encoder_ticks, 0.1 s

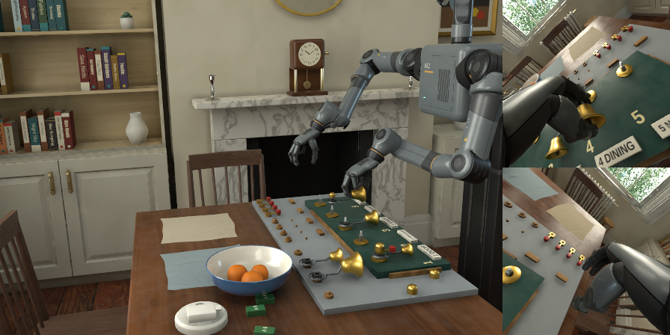R joints 36 91 -77 121 22 -33 79, 507 -322 182, -1 0 -100, 100 5 -1, 54, tips 17 11 123, 27 82 125, 6 82 125, -13 40 67. L joints 16 17 -75 107 -17 -89 82, 382 -60 115, -1 0 -100, -100 -4 1, 39, tips 17 -21 124, 26 -75 125, 6 -77 124, -14 -42 56. Torso joints 763. Base. Camera 1011 1602 654, -14 -96 -24, -99 15 -3
2463,3089,1176,3425,2294,1668,2952,54,17,11,123,27,82,125,6,82,125,-13,40,67,2231,2246,1200,3266,1857,1039,2983,39,17,-21,124,26,-75,125,6,-77,124,-14,-42,56,763,0,0,2048

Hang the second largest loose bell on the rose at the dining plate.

2463,3089,1176,3425,2295,1668,2952,54,17,11,123,27,82,125,6,82,125,-13,40,66,2232,2247,1199,3261,1859,1049,2981,24,19,-42,118,25,-63,123,6,-66,121,-13,-42,56,763,0,0,2048
